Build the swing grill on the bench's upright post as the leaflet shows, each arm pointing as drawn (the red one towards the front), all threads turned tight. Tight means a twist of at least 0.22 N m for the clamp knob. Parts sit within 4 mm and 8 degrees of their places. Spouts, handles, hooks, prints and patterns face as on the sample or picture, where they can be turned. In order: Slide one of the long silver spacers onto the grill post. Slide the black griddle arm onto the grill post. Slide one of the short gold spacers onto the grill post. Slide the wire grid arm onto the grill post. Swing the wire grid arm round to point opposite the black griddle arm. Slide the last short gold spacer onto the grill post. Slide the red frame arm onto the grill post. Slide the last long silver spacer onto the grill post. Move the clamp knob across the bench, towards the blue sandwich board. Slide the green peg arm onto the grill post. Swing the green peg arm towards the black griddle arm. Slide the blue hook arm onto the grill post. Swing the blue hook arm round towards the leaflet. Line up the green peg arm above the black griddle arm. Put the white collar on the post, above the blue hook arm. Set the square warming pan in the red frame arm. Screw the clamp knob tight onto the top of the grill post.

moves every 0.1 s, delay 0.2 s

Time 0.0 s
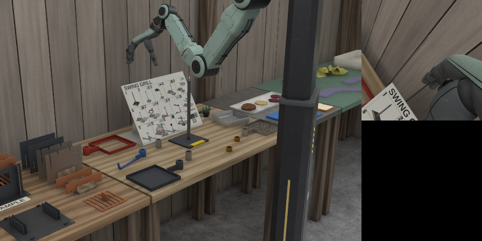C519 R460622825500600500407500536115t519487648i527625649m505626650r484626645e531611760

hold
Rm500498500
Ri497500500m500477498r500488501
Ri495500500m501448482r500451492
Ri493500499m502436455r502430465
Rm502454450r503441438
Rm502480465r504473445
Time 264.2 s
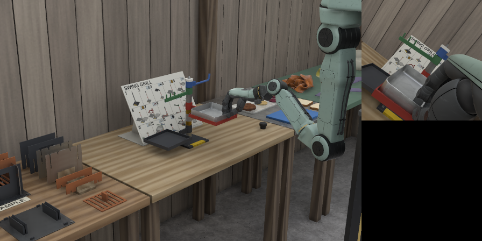C519 R557668771460589524429454553000t519547647i527565650m505562650r484561646e641669677

R500495500
R500491500t500500499i500501499m500501499r500501499
R500487500t500500499m500501499
R500485499t500497500i500505500m500505500r501505500
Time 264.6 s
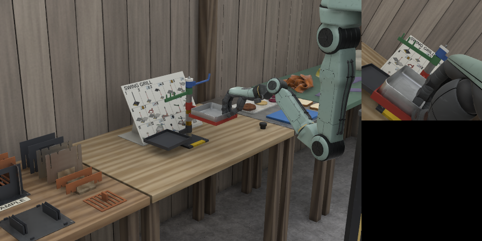C519 R557666771460588524430454554002t519544648i527566650m505564650r484562646e641669678

R500485500t500491500i500509500m500511500r500509499
R500488500t500490501i500510501m500512501r500515500
R500491500t501494501r499510499
R500496500i500503500r500507500
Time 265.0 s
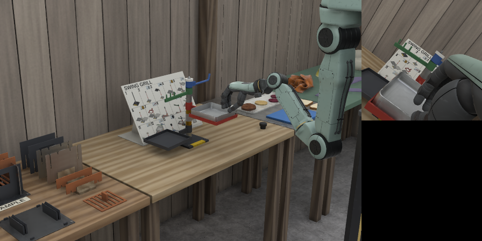C519 R557660771460588525430453554014t519539648i527573649m505571649r485569645e640669680

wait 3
Ri500501500
Rt500495501i500507502m500497497r500499500
Rt499481503i497523504m501483483r500487491
Rt500466502i495537501m502478463r502470468
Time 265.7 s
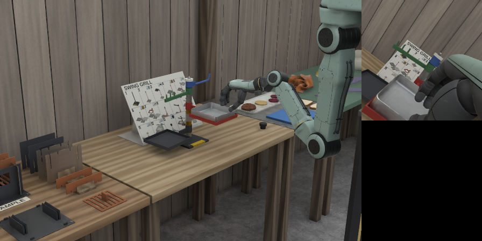C519 R557658771460588525430453554024t520535649i527578650m505577650r484578645e639669681

Rt500462498i493537496m502481451r502473450
Rt501470496i495524495m502492463r502487452
Rm501497482r500500471
Rt500493498m501499493r500500488
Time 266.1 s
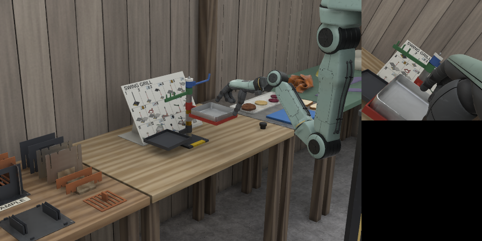C519 R557658771460588524430453554068t519498650i521618650m507552604r486547603e639669681

Rm500501495r500500493
R500499501t500505501i500499500
R498497505499501498500t500509501i500495501
R495494511498501497500t500512501i500493501
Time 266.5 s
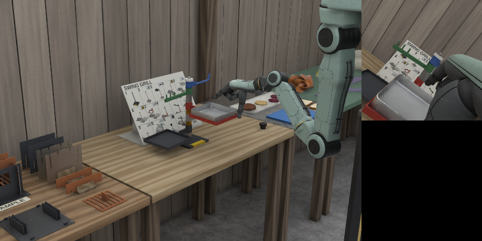C519 R557658771460588524430453554082t520487647i520625648m508552592r486548583e639669681

R491490522497502494500t500511500i500491501
R488487531495503491500t500511500i500490501
R486484534494503490500t500511500i500490500
R486484535494504491500t500511500i500489500
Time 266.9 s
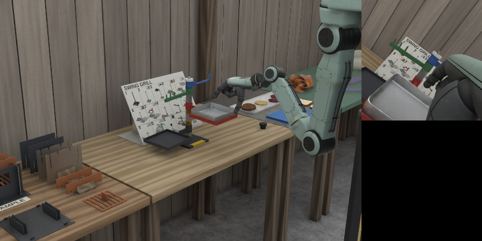C519 R555655778467592522428461557063t520501649i520615650m508553590r486548580e630667696

R486485536494504491500t500506500i500489500
R485486537493503490500t500504500i500489500
R483487538493503490500t500503500i500495500
R482489538494504490500t500503500i500496500
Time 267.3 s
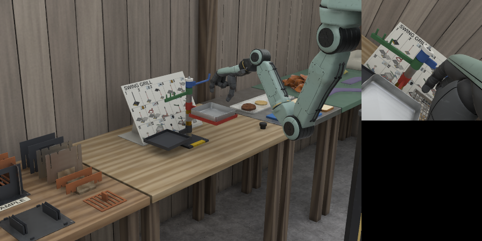C519 R550650792480597514427475563046t520512649i520603650m508553590r486548580e619660714

R482491537494504491500t500501500i500498500
R484494530495502493500t500510499i501489499m500500498r500500498
R487497522497501495500t500502500i500499500m500500499r501500500
R491500514499501498500i499502500m500499500r500500501
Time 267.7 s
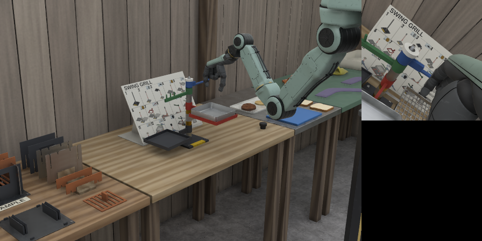C519 R542645810497600502428496569040t520515649i520595650m508553590r486548580e604642737

R493502508t499497500m500500501r500500501
R495502504
R497501504i500501500
R498501504
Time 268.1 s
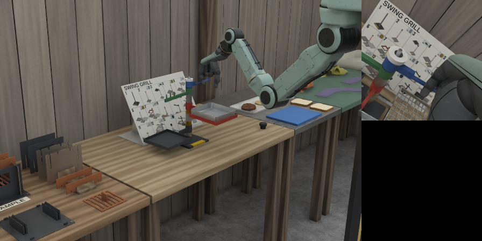C519 R539645815500600499429500570037t520517649i519595650m508552589r487548580e601638740

R498500504
R498499503
R499500502
R499500502
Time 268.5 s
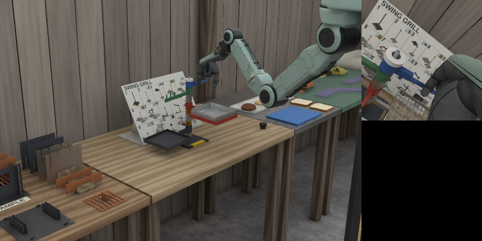C519 R538645817500600500429500570038t519517648i519595650m508553590r487548580e601637741

R499500502
R499500502
hold
hold
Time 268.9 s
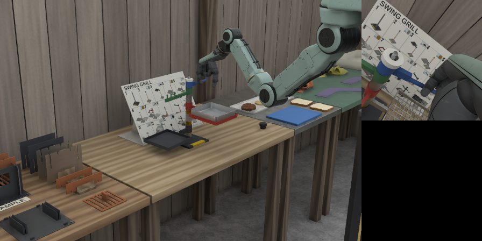C519 R537645818500600500429500570038t519517648i519595650m508553590r487548580e600637741

R500500500
hold
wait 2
R499500501
hold
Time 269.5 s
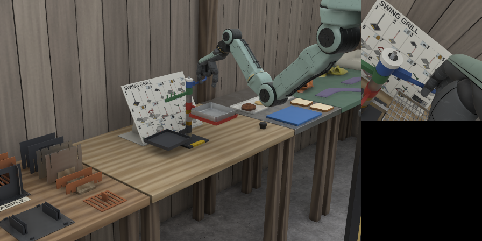C519 R537645818500600500429500570038t519517648i519596650m508553590r487548580e600637741

R499500501
R499500501
R499499502
R498499502
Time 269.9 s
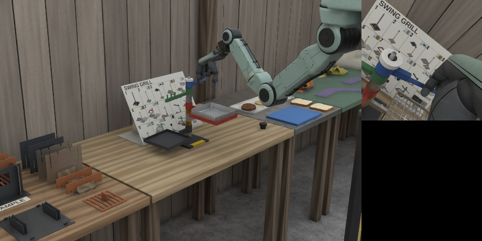C519 R537645819500600500429500570038t519517648i519596650m508553590r487548580e600636741

R498500502
R499500502
R499499502
hold
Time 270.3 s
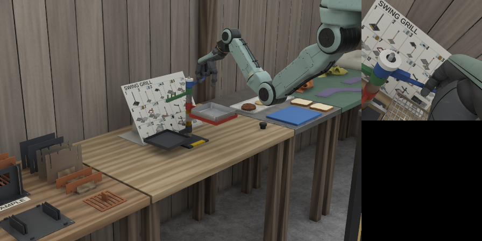C519 R536645820500600500429500570038t519517648i519596650m508553590r487548580e600635742

hold
hold
R502499499t500496500i500503500
R505497498t500493500i500506500
R508493498
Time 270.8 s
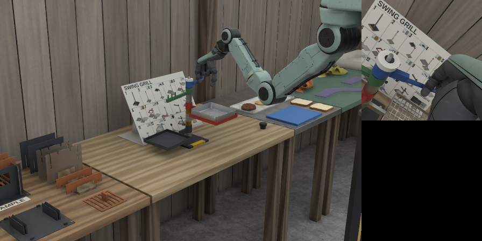C519 R536645820500600500429500570038t519517648i519596650m508553590r487548580e600635742

R511490498
R517492501
R523498506500498500500
R530510512500497500500
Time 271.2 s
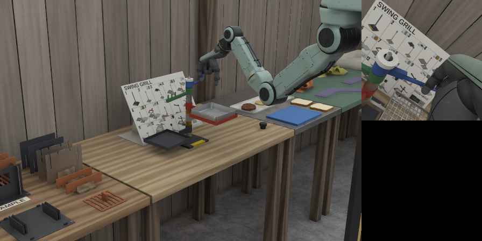C519 R539642819499600500429499570047t519511648i519601650m508553590r487548580e601636742

R535520517500497500500
R538527520500496500500
R539529521500496500500
R539531521500496500500
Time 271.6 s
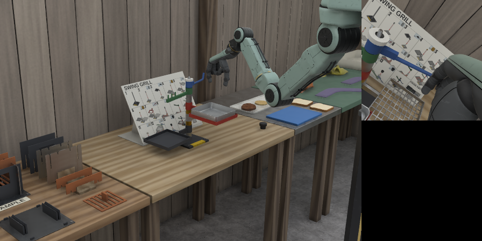C519 R554647825499600501425499567047t519510648i519601650m508553590r487548580e611639744

R539531521501496501500
R539531521501496501500
R540531521500496500500
R539530521500497500500
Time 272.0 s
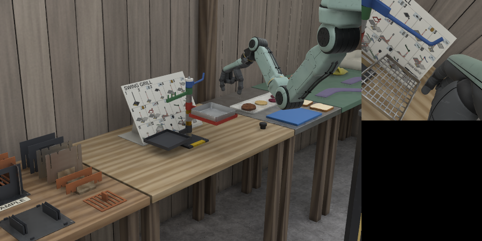C519 R572661834498600501421498562047t519510648i519601650m508553590r487548580e622642745

R539530521501497500500
R540531521501496500500
R540531521501496501500
R539530521501496501500
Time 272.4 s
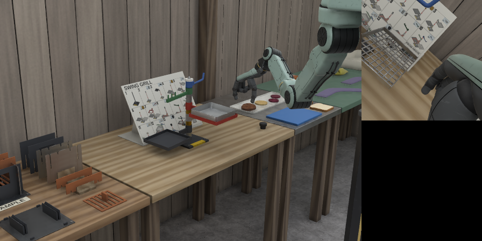C519 R589675843498600501418498557047t519510648i519601650m508553590r487548580e631640748

R539529521501496500500
R535527519501497500500
R529523516501498500500
R520515511501498500500
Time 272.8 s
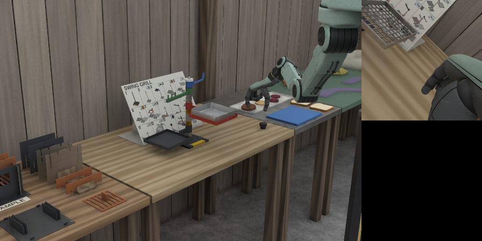C519 R605687852497600501415497552047t519510648i519601650m508553590r487548580e638636754

R512509506
R506504503
hold
hold
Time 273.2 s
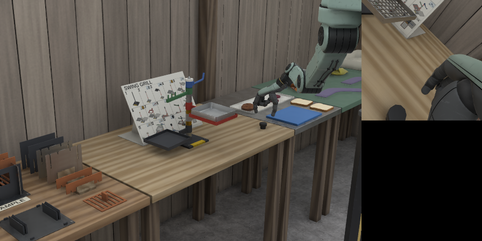C519 R615695857496600502413496549047t519510648i519601650m508553590r487548580e643628760

hold
R499502498t500504500i500498500
R498504497t500507500i500495500
R497508495
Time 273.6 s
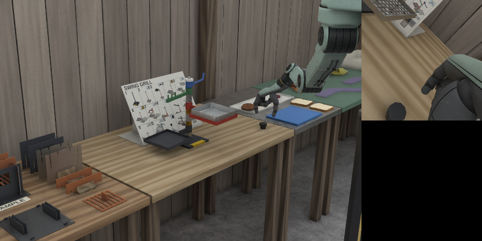C519 R615695857497600502413496550047t519510648i519601650m508553590r487548580e643628760

R496511493t500505500i500495500
R495514492499499499500t500504500i500495500
R495515493t500504500i500495500
R497515495500500500500i500495500
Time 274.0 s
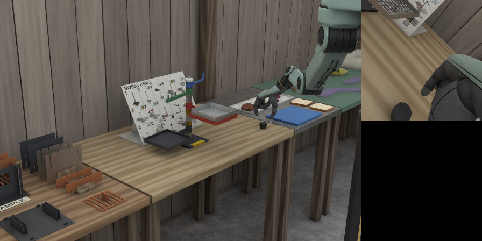C519 R614698855497600502413496550038t519517648i519596650m508553590r487548580e643631758

R499514497t500503500i500495500
R500511498t501503500i500495500
R500509499t501503500i500495500
R500507500t500503500i500495500
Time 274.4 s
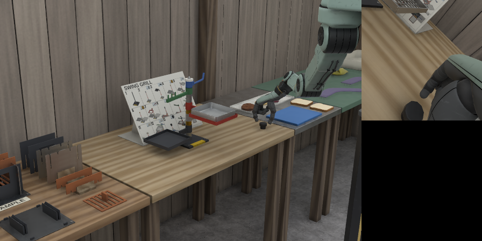C519 R612705853497600502413497549031t519521648i519590650m508553590r487548580e642632757

R500504500t500503500i500495500
Rt500503500i501495500
R500500500t500503500i501495500
Rt500504500i501495500
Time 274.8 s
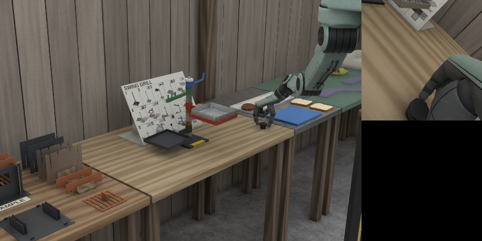C519 R612708852497600502413497549024t519525648i520584650m508553590r487548580e642631758

Rt500499500i500499500
Rt500504500i500495499m500500499r500500499
Rt501509498i501490497m500500496r500500496
Rt501513498i501488497
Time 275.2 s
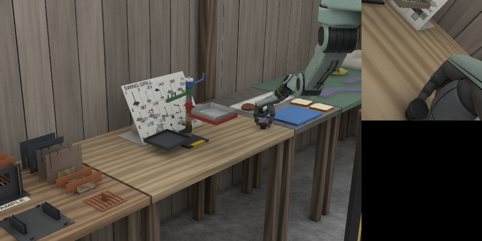C519 R612708853497600502413497549022t519526649i521581650m508553589r487549580e642631758

Rm500500496r500500496
Rt501514497i502488497m500500496r500500497
R500498500i502488497m500500496r500500497
R499495500m500500496r500500497
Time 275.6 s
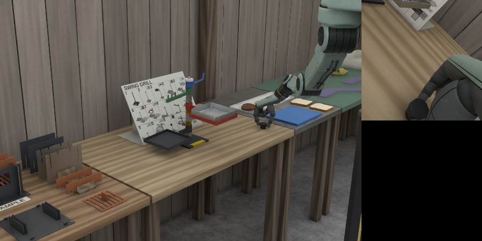C519 R612708852497600502413497549020t520527648i520580650m508553585r487549575e642631758

R494489497t501513498m500500496r500501497
R488482494
R480475491m500500497r500501497
R473470488m500501497r500501497
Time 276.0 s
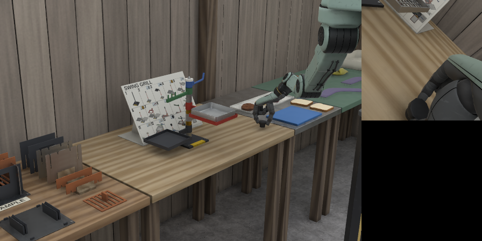C519 R611705852497600502413497549020t520527648i521580650m508553580r487549571e641633756

R468467486
R465465485
R463464485r500502499
R464465485
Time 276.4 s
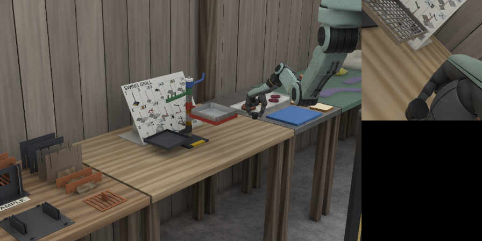C519 R598691847497600502413497549020t520527649i521580650m508554576r487550568e636639750

R464465485
R464465485
R463464485
R463465486
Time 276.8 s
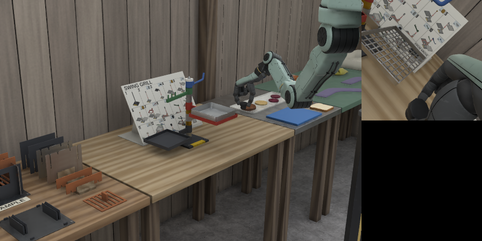C519 R580673839497600502413497549020t520527649i521580650m508554576r487552567e627641747

R463465486
R463464486
R464465486
R463465485
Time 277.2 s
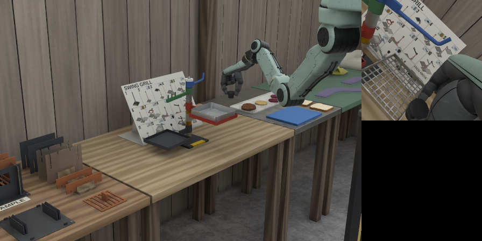C519 R565659834497600502413497549020t520527649i521580650m508554576r487552567e620639747

R463466485
R462466484
R462468483
R461468483500500501500
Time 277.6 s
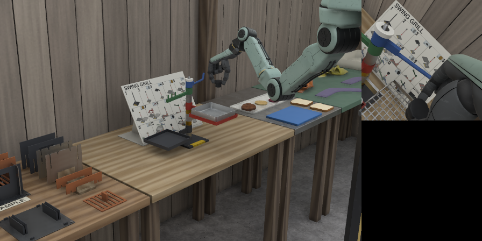C519 R546642827498600502413497549020t520527649i521580650m508554576r487552567e607632750

R461470482
R461473481
R465477482
R470481483
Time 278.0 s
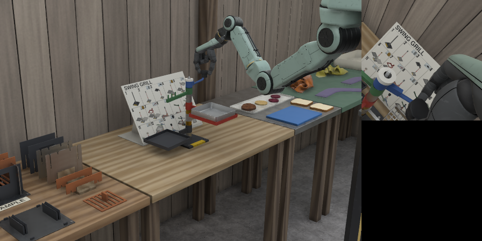C519 R529629819497600502413496549020t520527649i521580650m508554576r487552567e596625750

R479488488
R487493493
R495497497
hold
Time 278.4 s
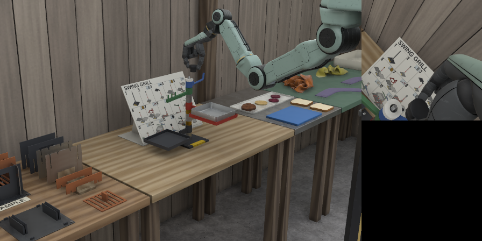C519 R519623813497600502413497549020t520527649i521580650m508554576r487552567e589621748

hold
R500500500
hold
R499500498
R498501495
R495502492499500499500
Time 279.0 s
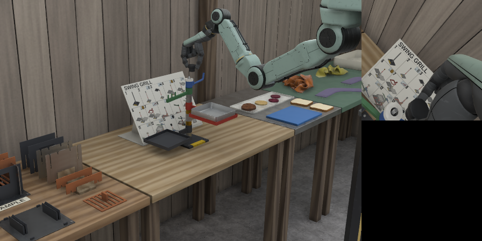C519 R518623813497600502413496549020t520527649i521580650m508554576r487552567e589621748

R494503490
R494505490499500499500
R495507491498500499500
R496509495
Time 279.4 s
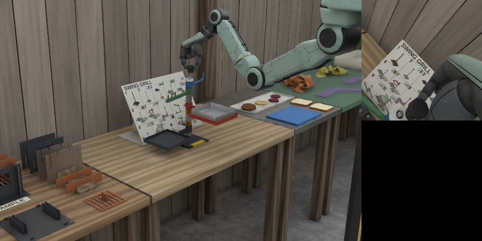C519 R516624810498600501413498549020t520527649i521580650m508554576r487552567e587622746

R498510498
R500509499
R501507500
R500506500
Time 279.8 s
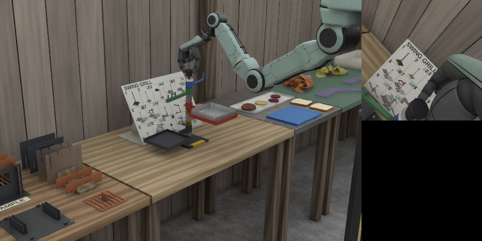C519 R515628808498600499413499549020t519527649i521580650m508554576r487552567e587624744

R500504500
R500502500
hold
hold
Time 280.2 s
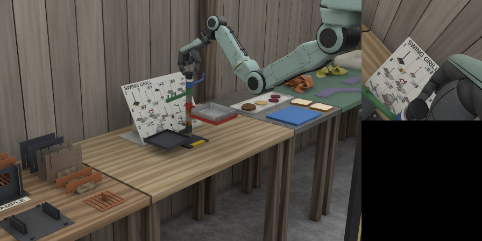C519 R515630808498600499413499549020t519527649i521580650m508554576r487552567e588625744

R500500500500505500500
R500500500500510500500
R501500499500518500500
R501500500500526500500t503513497m500500499
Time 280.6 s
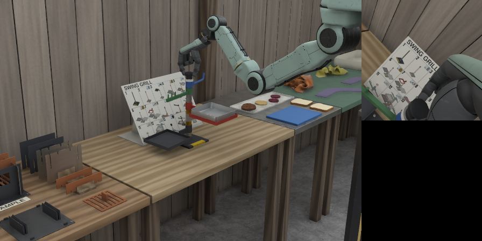C519 R515630808498600499416499554020t519527649i521580650m508554576r487552567e587625743

R501500500500533499500
R501500499500538499500
R501500499501540499500
R501500500501540499500
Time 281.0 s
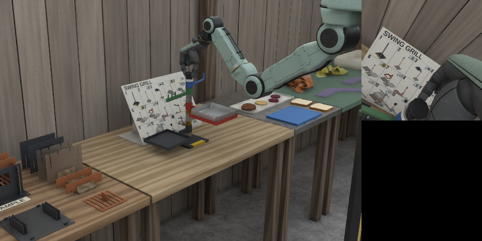C519 R515630808498600499440499580020t519528648i521580650m508554576r487552567e584627738

R501500499500535499500
R501499499500530499500
R500499500500521499500
R500499500500513499500
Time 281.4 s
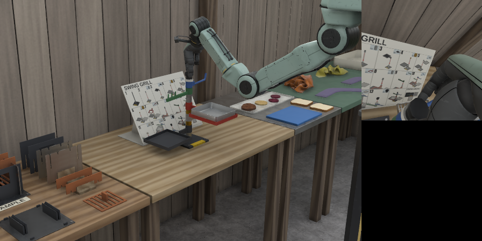C519 R516630808498600501499499600020t520528648i521580650m508554575r487552567e574623732

R501499500500506500500
hold
hold
R509500494501492499500t501507499i501494499
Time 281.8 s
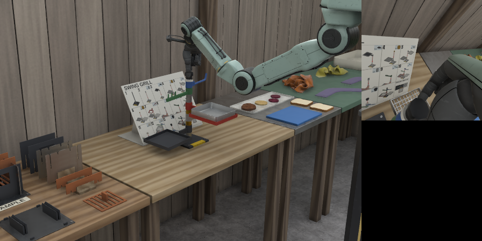C519 R516630808498600501517499599020t520527648i521580650m508554575r487552567e572621732

R517501487503485498500t499500500i500500501
R519501483502482498500t497498500i499499500
R515501481500481499500t499495500i500498499
R508500484499482500500t500496500i501498499
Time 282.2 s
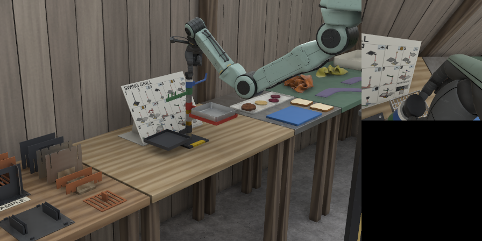C519 R519630806500600504506496600018t521531648i521583651m508554575r487552567e576626730

R503501487499482500500
R501501491499482499500t500495500i500505500m500500501r500499501
R499501492499481500500t500495500i500507499m500499507r500498505
R496501492499481500500t500497500i500508499r500497508
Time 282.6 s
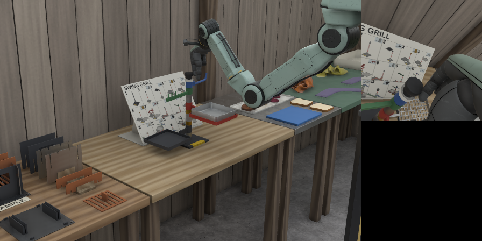C519 R524630799499600504475496597025t520525648i520584650m508554575r487552567e583635728

R492501492500481500500i500508500m500500507r500497508
R489502495500481500500i500509501m500500507r500499506
R488503499499481500500i500511501m500500503r500500504
R490503504499481500500i500513502m500500503
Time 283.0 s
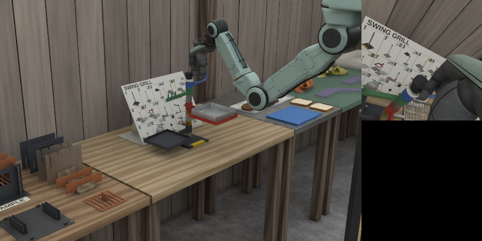C519 R524630795498600504449495586028t520521648i520585648m508553583r487548576e587637729

R492503508499481500500i500513502m500500503r500500502
R494503511499481500500i499514502
R496502515499482500500i498513501
R498501518499483500500i497510500
